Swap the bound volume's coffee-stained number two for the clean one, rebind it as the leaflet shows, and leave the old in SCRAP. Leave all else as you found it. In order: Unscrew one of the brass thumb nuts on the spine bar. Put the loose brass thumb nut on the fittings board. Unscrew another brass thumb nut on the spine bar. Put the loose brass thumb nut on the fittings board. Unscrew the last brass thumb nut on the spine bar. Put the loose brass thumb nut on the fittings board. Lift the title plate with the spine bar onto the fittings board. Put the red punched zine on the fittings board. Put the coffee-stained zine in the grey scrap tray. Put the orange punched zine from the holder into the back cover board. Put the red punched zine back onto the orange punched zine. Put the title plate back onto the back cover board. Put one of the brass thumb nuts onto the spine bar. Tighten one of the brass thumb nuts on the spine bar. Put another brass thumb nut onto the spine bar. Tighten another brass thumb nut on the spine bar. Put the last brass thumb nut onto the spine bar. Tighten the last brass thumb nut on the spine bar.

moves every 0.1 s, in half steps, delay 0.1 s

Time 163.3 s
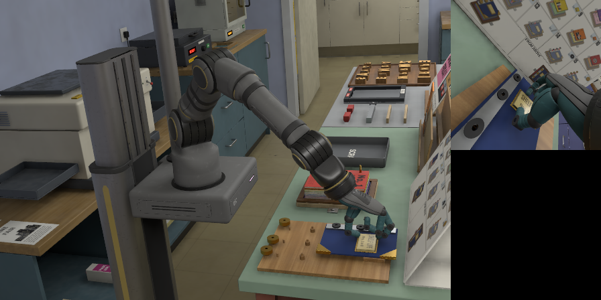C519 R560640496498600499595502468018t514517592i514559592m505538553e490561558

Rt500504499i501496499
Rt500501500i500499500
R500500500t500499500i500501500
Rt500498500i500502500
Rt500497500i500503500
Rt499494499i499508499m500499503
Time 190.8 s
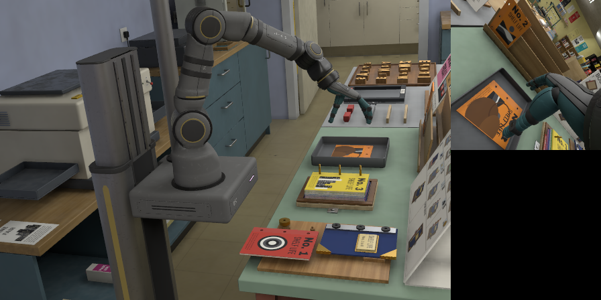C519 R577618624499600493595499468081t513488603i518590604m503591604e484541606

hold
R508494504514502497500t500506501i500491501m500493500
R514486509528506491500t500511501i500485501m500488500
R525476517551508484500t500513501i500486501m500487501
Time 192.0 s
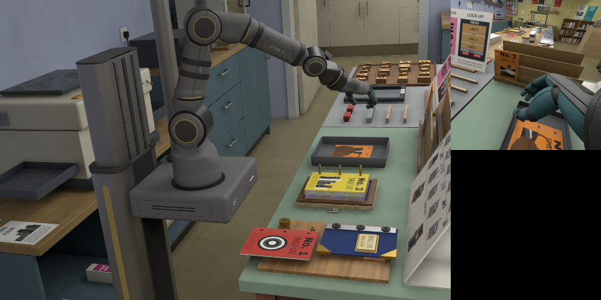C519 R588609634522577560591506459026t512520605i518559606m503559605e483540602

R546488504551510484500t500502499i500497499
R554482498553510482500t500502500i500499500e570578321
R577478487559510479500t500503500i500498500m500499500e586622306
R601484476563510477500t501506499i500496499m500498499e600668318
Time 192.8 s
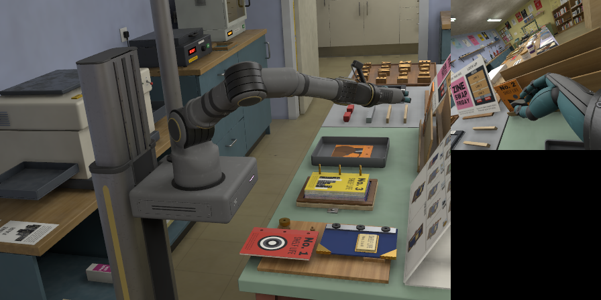C519 R614606631539527588589514456019t513524604i518555605m503556605e506571560

R597530488530504489500
R584526506526504491500
R567522519522502493500t500499500
R553516524516502495500
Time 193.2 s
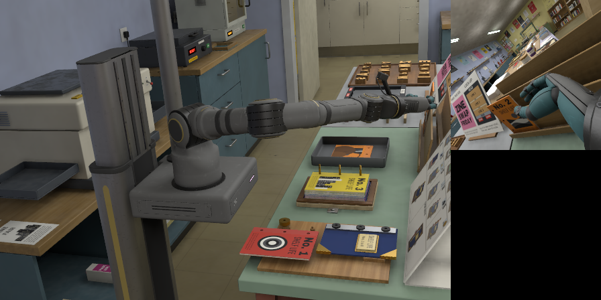C519 R629609628543509590588516456020t513523604i518556605m503556605e516592559

R535512520510502496500
hold
hold
hold
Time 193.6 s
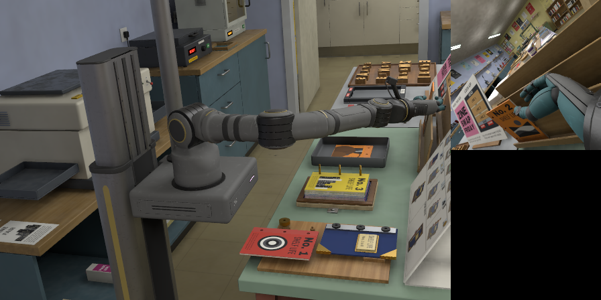C519 R635611631544503590588517456021t513523604i518556605m503556605e522600564

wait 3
R498498502
hold
hold
R498498500
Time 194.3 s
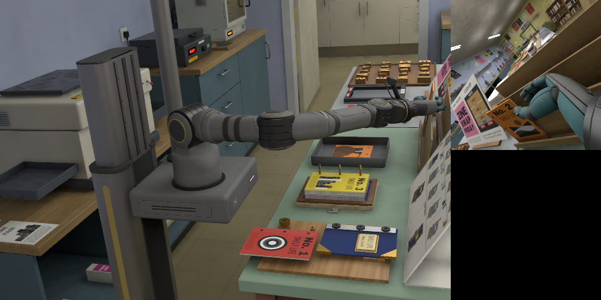C519 R635611631544503590588517456021t513523604i518556605m503556605e522601564

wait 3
R504500508
R507500518500502500500
R513502527500504500500
R513502529500506500500
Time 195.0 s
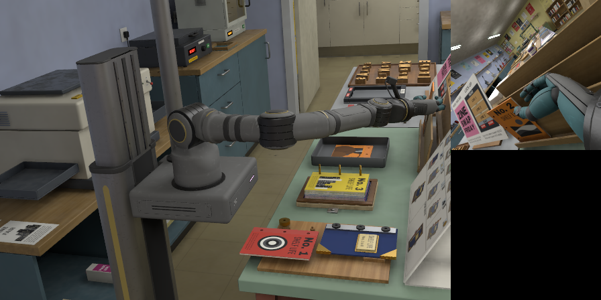C519 R636611633544503590588517456021t513523604i518556605m503556605e522601565

R513502529500506500500
R513502527500506500500
R509502518
hold
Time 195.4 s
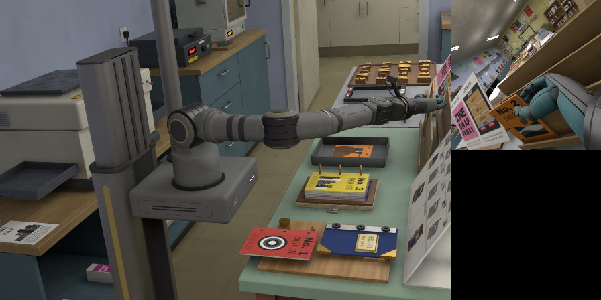C519 R638612638547503588587517453021t513523604i518556605m503556605e525602569

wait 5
R500498498
hold
hold
hold
Rt500504500i500495500m500495500
hold
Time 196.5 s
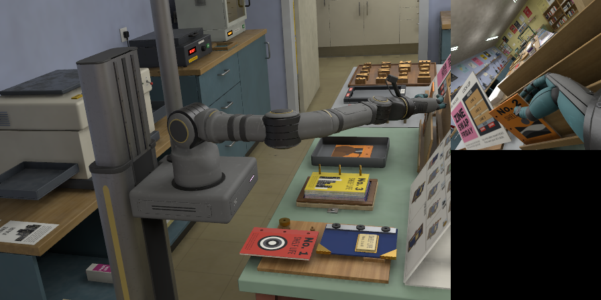C519 R638612638547503588586517453021t513523604i518556605m503556605e525603570

Rt500504500i500495500
Rt500504500i500495500m500495500
Ri500495500m500495500
Rt500504500i500495500m500495500
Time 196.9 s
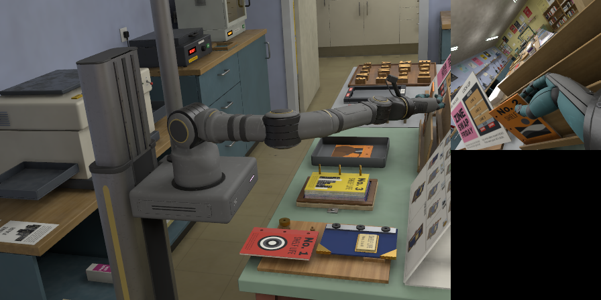C519 R638612638548503588586517453011t513527604i518550605m503551605e525603570

Rt500504500i500494500m500495500
Rt500504500i500494500m500495500
Rt500504500m500495500
Rt500503499i499497498m500499499
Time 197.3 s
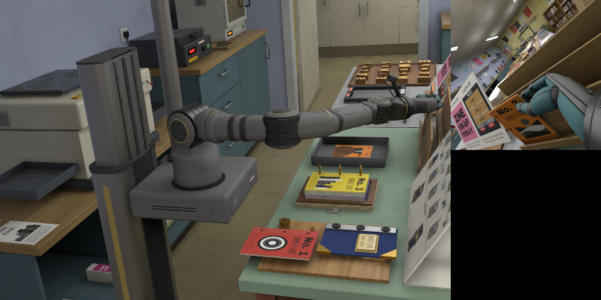C519 R638612638548503588586517453002t513530605i518545606m503545606e525603570

Rt501510496i499494497m500499498
Rt501515494i499491496m500497497
Ri499491496
Ri499490496m501495498
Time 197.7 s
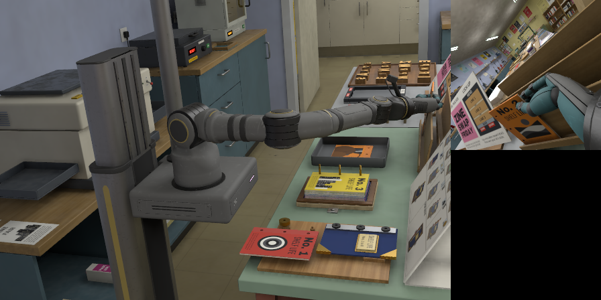C519 R638612638547503588586517453000t513532604i518544605m503545605e525603570

hold
hold
R502480498m500496498
R500462498
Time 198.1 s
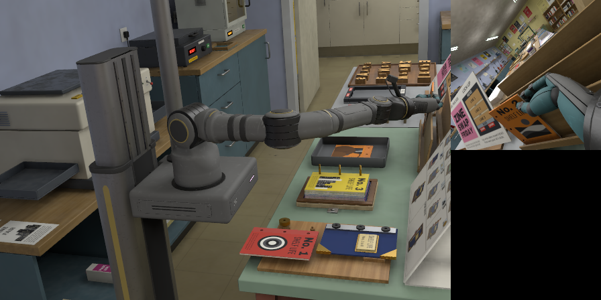C519 R638612638547503588586517453000t513532604i518543605m504544605e525603570

R484442503
R462432506
R430436497504500504500
R407448480505500512500
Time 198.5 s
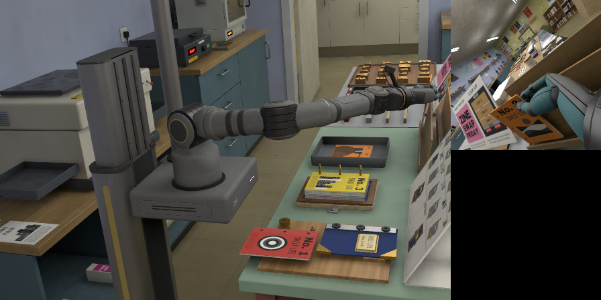C519 R636604639548503588586517453000t513532604i518543605m504544605e524597569

R392472451509500520500e419430420
R385494427511498528500e401424420
R384510409513498535500e385418427
R384518401514496537500e374402447
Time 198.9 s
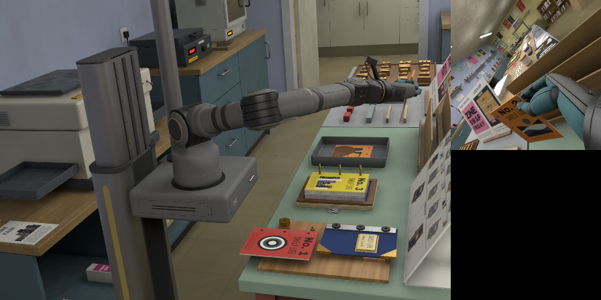C519 R620599632547504588584528453000t513532604i518543605m504544605e514586558

R386520397514498541500
R391522391516496545500
R399522386518496549500
R407520378520496553500
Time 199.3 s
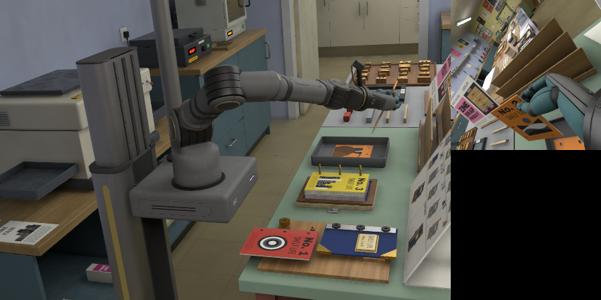C519 R602602616545507589576549457000t513532604i518543605m504544605e494570552

R417516374522498557500
R423512373523498561500
R429512373523498563500t502514495
R431516373523498563500
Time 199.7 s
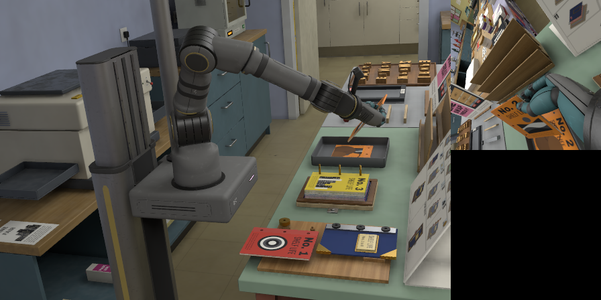C519 R589605597542509590558573466000t513532604i518543605m504545605e482550567

R433524371521496563500
R434530369521496563500
R436540365521496561500
R436546365521496561500
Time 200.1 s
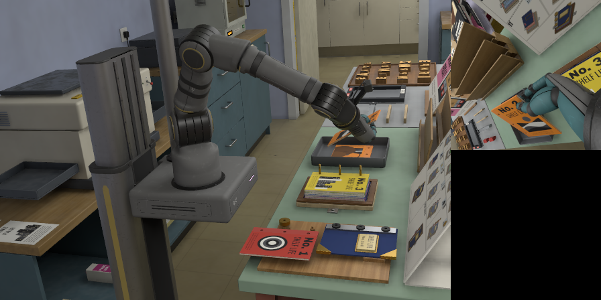C519 R579609578537511592532592476000t513532604i518543605m504545605e483549569

R438552365521496559500
R438552365520496555500
R442548367518498547500
R448542370514498539500
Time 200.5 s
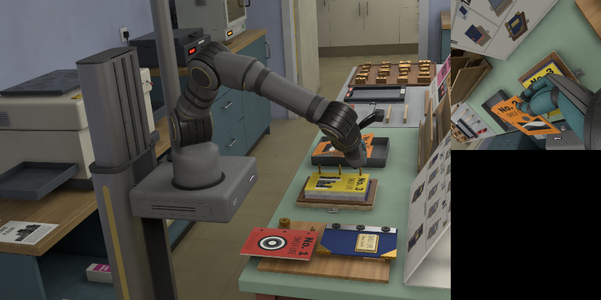C519 R569616557532511594503599488000t513532604i518543605m504545605e488558559

R455542380511498528500
R462544396507498518500
R471548421t503514495
R480546445502500506500
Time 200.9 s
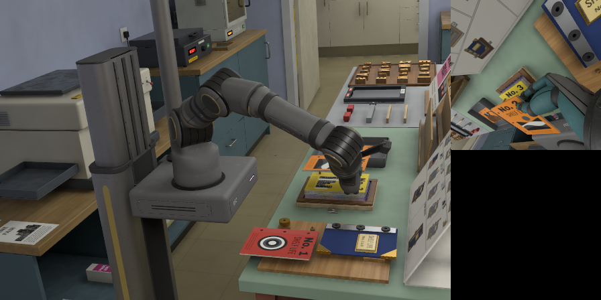C519 R562623538530510595488599493000t513532604i518543605m504545605e493572551

R489534470
hold
hold
hold
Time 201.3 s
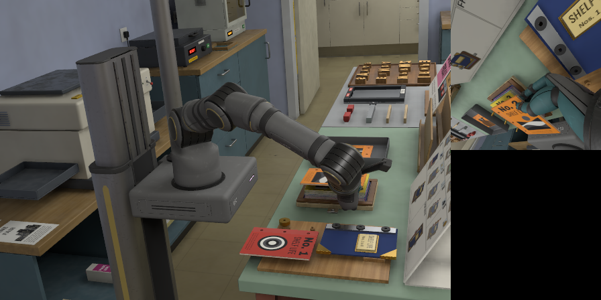C519 R560628533530510595486599494000t513532604i518543605m504545605e495579547

hold
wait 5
R505492514504498498500
R509488528508498498500e494492502
R514486543e492482506
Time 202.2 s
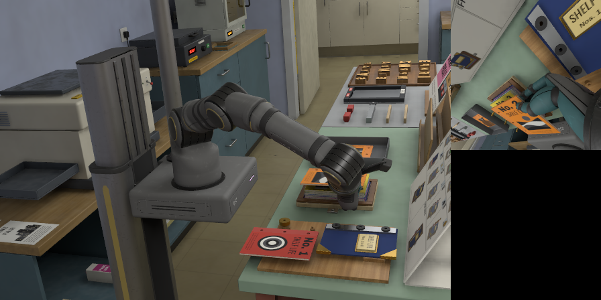C519 R561628534530509595486599495000t513532604i518543605m504545605e495579547

R516492551506500500500
R516496551504500500500
R514500545t504515494i499492496
R509502528
